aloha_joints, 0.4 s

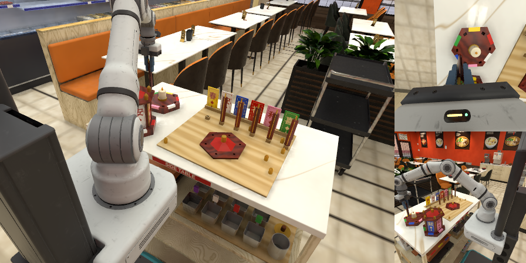R joints -31 47 67 0 67 21, 634 350 1089, 1 0 -100, 19 -98 1, 13. Torso joints 606. Base. Camera -255 -366 1528, 73 36 -58, 48 -88 6
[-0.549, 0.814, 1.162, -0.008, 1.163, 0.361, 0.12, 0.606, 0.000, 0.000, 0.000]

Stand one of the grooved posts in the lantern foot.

[-0.558, 0.874, 1.123, -0.005, 1.141, 0.415, 0.06, 0.606, 0.000, 0.000, 0.000]
